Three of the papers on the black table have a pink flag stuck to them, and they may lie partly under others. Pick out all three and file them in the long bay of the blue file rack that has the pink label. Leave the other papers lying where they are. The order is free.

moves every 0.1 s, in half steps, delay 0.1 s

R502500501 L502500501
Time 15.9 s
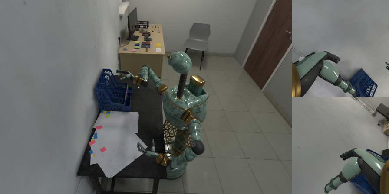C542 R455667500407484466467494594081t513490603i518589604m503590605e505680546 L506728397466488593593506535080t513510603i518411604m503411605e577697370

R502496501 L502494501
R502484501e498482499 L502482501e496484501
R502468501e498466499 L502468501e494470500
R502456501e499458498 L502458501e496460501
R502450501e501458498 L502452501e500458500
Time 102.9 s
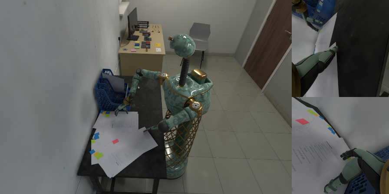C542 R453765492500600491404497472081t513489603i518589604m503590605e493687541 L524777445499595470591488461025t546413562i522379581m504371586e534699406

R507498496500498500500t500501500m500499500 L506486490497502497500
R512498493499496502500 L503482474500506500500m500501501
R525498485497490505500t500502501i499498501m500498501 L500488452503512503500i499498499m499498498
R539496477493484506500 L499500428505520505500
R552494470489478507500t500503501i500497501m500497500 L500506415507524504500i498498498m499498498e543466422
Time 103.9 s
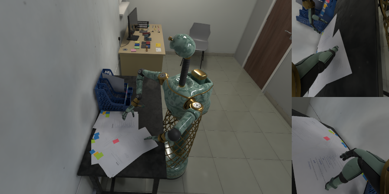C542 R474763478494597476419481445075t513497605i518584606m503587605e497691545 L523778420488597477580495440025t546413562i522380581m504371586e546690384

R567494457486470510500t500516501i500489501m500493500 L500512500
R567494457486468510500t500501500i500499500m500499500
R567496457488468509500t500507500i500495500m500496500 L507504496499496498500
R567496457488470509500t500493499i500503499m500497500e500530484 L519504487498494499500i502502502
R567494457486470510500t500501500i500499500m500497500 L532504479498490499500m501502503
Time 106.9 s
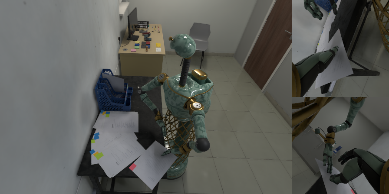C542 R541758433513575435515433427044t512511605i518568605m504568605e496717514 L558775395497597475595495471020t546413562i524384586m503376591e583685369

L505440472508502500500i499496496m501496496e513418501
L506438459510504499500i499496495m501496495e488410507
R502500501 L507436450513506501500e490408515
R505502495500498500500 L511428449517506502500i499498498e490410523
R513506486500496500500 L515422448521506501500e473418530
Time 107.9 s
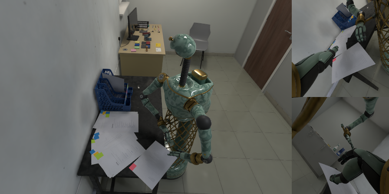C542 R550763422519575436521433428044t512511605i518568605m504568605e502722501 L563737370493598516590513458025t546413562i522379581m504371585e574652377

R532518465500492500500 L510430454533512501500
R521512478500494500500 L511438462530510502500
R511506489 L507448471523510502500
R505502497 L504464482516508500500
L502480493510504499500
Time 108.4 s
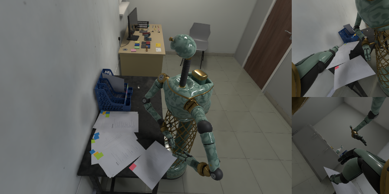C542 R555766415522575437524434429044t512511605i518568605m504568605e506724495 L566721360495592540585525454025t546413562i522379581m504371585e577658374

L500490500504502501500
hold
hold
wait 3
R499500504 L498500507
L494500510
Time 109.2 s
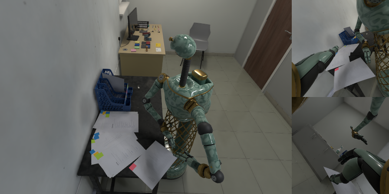C542 R555766415522575437524433429044t512511605i518568605m504568605e506724495 L565720360495591542585526454025t546413562i522379581m504371585e577659373

hold
hold
hold
R501516502
R500532500
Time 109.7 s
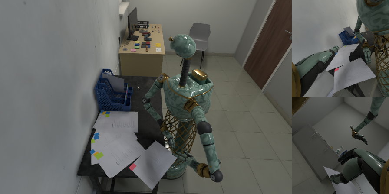C542 R555767416522575437524433429044t512511605i518568605m504568605e506725495 L565720360495591542585526454025t546413562i522379581m504371585e577659373

R502542499
R499544498
R500532484
R499518467
R498506455
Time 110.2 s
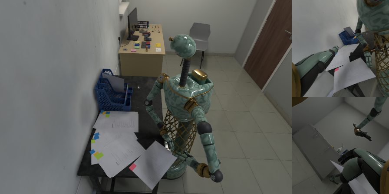C542 R555777412522574437524433430044t512511605i518568605m504568605e512726488 L565720360495591542585526454025t546413562i522379581m504371585e577659373

R497500451t500504500i500496500m500496500
R498496468t500505500i500495500m500495500
R498494486t500508500i500491500m500491500
R501492498t500503500i500496500m500497500
R501492502t500505499i500497499m500498499
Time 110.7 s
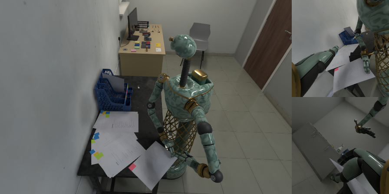C542 R554777403522575437524433429032t513516605i518561605m504561605e515725482 L565720360495591542585526454025t546413562i522379581m504371585e576659373

R501492504t500503500i500497500m500497500
R501492502t500504500i500496500m500495500
R501494502t500504500
R501494504t500505500i500495500m500495500
Rt500505500i500495500m500495500
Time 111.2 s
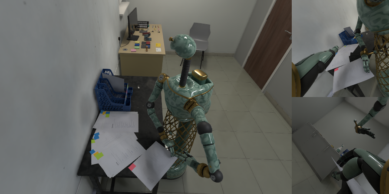C542 R554775403522575437524433429023t513521605i518557605m504557605e514724482 L565720360495591542585526454025t546413562i522379581m504371585e577659373

Rt500504500m500495500
R501496502t500504500i500495500m500495500
Rt500505500i500495500m500495500
Rt500505500i500495500m500495500
R503498503t500505500i500495500m500495500
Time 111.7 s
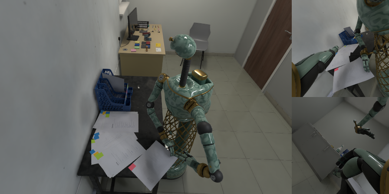C542 R554774403522575437524433429008t513528605i518549605m504549605e514724482 L565720360495591542585526454025t546413562i522379581m504371585e577659373

Rt500505500i500495500m500495500
Rt500505500i500495500m500495500
Rt500505500i500494500m500495500
Rt500506500i500494499m500494500
Rt500507499i500493498
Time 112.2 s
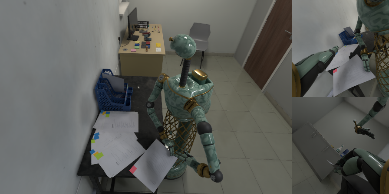C542 R555774403522575437524433429000t513532605i518544606m504543606e514724482 L565720360495591542585526454025t546413562i522379581m504371585e577659373

Ri499496498m500497498
R499494502t500511496i499493497m500495497
R496488501498502501500t501515495i498492496m500494496e498502507
R492476500498504499500
R486462502499508496500
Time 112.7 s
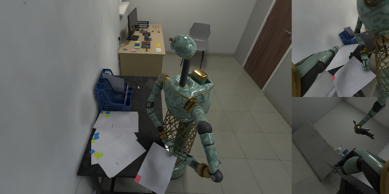C542 R554773403521574437523433430000t512532606i517540605m502543607e513725484 L565720360495591542585526454025t546413562i522379581m504371585e577659373

R479446499498512494500
R477436498498514494500
R473430499496514493500
R467426501495516491500
R459422503495520489500
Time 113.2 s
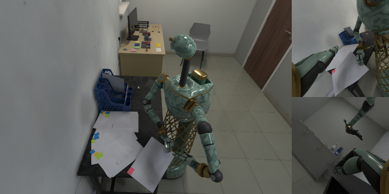C542 R547756402518572433511431429000t512532606i517540605m502542607e504720489 L565720360495591542585526454025t546413562i522379581m504371585e577659373

R452418507493522489500e467474515
R446416508493524488500
R442416509492524486500 L502498506
R442416509490524486500
R441416512488524487500
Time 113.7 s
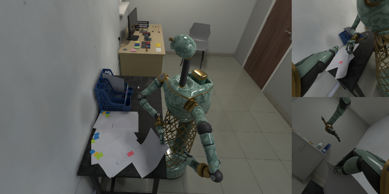C542 R532733403511566426487427433000t512532606i517540605m502542606e494711494 L565720360495591542585526454025t546413562i522379581m504371585e577659373

R440420514488524487500e478474520
R438422515488524487500e482476519
R436422515488524487500e482474519
R434424518488524487500e484472517
R432426518486526487500e484472517
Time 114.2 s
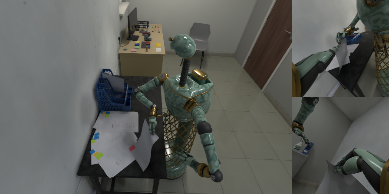C542 R515712406503558419465424445000t513532606i517540605m502542606e489705499 L565720360495591542585526454025t546413562i522379581m504371585e577659373

R432426516486526487500e487472512
R432424516487524489500e487468512
R432424518487524489500e489470511
R433426522486524487500
R436426523486526487500
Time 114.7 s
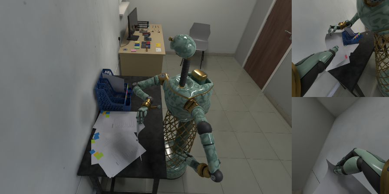C542 R496691410490549413445425464000t513532606i517540604m502541606e485696504 L565720360495591542585526454025t546413562i522379581m504371585e577659373

R436426525486526487500
R439426527486524487500
R442428530486524487500e496472501
R445432535488526487500e498476499
R452436544488526487500
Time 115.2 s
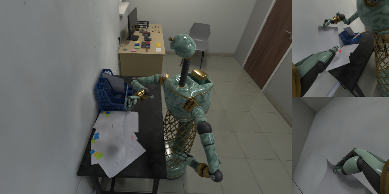C542 R476668417473540412428431490000t513531606i517539604m502541606e483685507 L565720360495591542585526454025t546413562i522379581m504371585e577659373

R458438551486526487500
R464442559486524487500
R468446566486524487500
R474448573486526487500e501480518
R480452580486526487500e503478520
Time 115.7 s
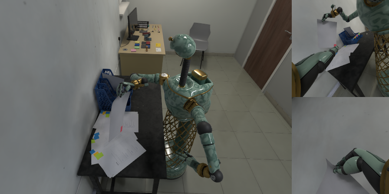C542 R464652433458534416421442516000t514531606i517539604m502541606e483677512 L565720361495591542585526454025t546413562i522379581m504371585e577659373

R486456587488526487500e508462537
R489456592488526487500e515448556
R492458595486526487500e522448560
R491460598486526487500e528456557
R491460598488526487500e530464550
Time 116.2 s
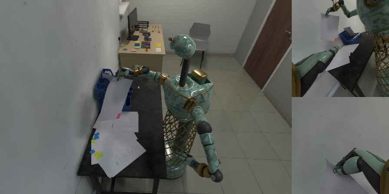C542 R460639457442530424421456542000t514531606i517539604m502540605e488664528 L565720361495591542585526454025t546413562i522379581m504371585e577659373

R490460596488526487500e530470544
R492460595486526487500e529476540
R493460597486526487500e527480532
R493464597488524487500e527484530
R493468597488524487500e526486526
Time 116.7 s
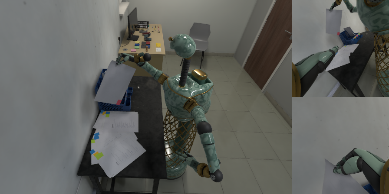C542 R457629482430530435428471563000t514531606i517539604m502540605e495659537 L565720361495591542585526454025t546413562i522379581m504371585e577659373

R493472599488526487500e525490524
R494476601488526487500
R494480601487524489500
R496486602489524489500
R497490604489524489500
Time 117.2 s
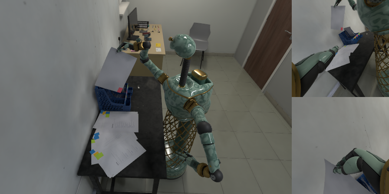C542 R455621512420533450444489582000t514531606i517539604m502540605e503657545 L565720361495591542585526454025t546413562i522379581m504371585e577659373

R496494602489524489500
R497496604489524489500
R497494604489524489500
R497494604489524489500
R498494602491524488500
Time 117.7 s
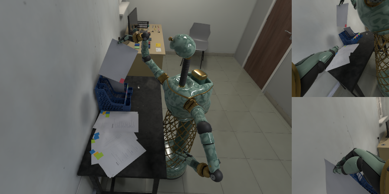C542 R453620542415538463462505592000t514531606i517539605m502540605e506656548 L565720361495591542585526454025t546413562i522379581m504371585e577659373

R498494600491524490500e504478491
R497496598491524490500e505472486
R497508582491520490500
R500522556494516493500
R500536531497512497500
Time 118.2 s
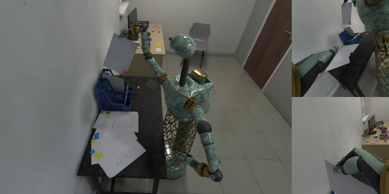C542 R452621567414545475481518597000t514531606i517539605m503540605e508651547 L565720361495591542585526454025t546413562i522379581m504371585e577659373

R500550515497510497500
R502552506
R503546503499504498500
R503534503498504499500
R502522501
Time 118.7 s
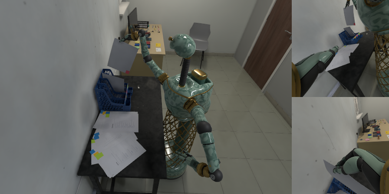C542 R452634570414546480489520597000t514531606i517539604m503540605e508663553 L564720361495591542585526454025t546413562i522379581m504371585e577659373

R504512499499500498500
hold
hold
hold
R502500501
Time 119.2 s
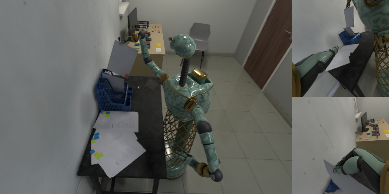C542 R452636570414547480489521597000t514531606i517539604m503540605e508664554 L565720361495591542585526454025t546413562i522379581m504371585e577659373

hold
hold
hold
hold
hold
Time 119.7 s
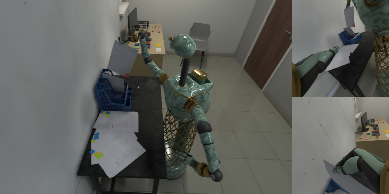C542 R452636570414547480489521597000t514531606i517539604m503540605e508664554 L565720361495591542585526454025t546413562i522379581m504371585e577659373

hold
hold
hold
hold
hold
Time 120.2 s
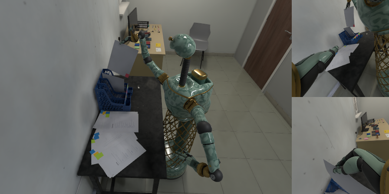C542 R452636570414547480489521597000t514531606i517539604m503540605e508664554 L565720361495591542585526454025t546413562i522379581m504371585e577659373

hold
R498498501
R494498502499496498500
R485500500499492496500
R477498500499490496500
R471498499501488496500
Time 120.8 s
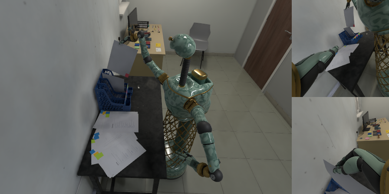C542 R450636570415548477486521597000t514531606i517539605m503540605e508663553 L565720361495591542585526454025t546413562i522379581m504371585e577659373

R469498500501484496500
R467502501500484494500
R469510502498486494500
R476536502
R482564503499498498500
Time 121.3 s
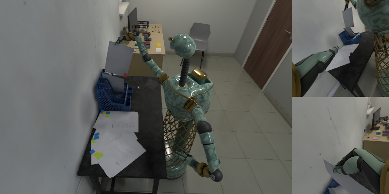C542 R440638570423553465474523594000t514532606i517540605m503540605e506659550 L565720361495591542585526454025t546413562i522379581m504371585e577659373

R487578506
R487582506
R488582503499500498500
R488580503
R488576501501498496500
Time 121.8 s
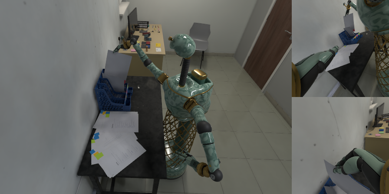C542 R436658571423554465474523594000t514532606i517540605m503540605e509673556 L565720361495591542585526454025t546413562i522379581m504371585e577659373

R486572502
R484562502500500494500
R485554504500500492500
R483548505500500492500
R482544503500500492500
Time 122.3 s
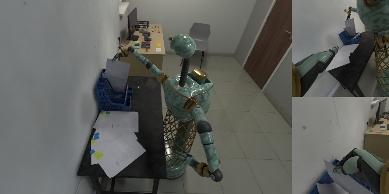C542 R430679572427559465475524594000t514532606i517540605m503540605e513681559 L565720361495591542585526454025t546413562i522379581m504371585e577659373

R482538501500500492500
R480532501500500492500
R480528501500500492500
R482528501500500492500
R480528501500500492500
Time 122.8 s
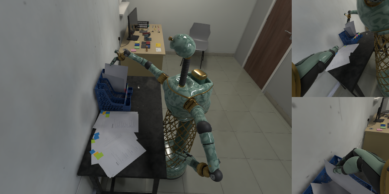C542 R424689572432564465477527594000t514532606i517540605m503540605e509678557 L564720361495591542585526454025t546413562i522379581m504371585e577659373

R480528501499500490500
R480528501499500490500
R481526499502502491500
R487520489507502494500
R493512475509504495500
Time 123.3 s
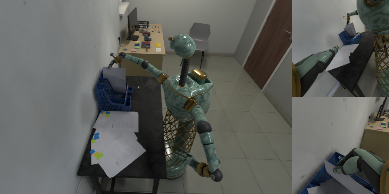C542 R418697572438570465480528594000t514532606i517540605m503540605e503675552 L564720361495591542585526454025t546413562i522379581m504371585e577659373

R498504461514504496500
R502500454516506498500
R504500451518506499500
R504498451518506499500
R503498456516506500500
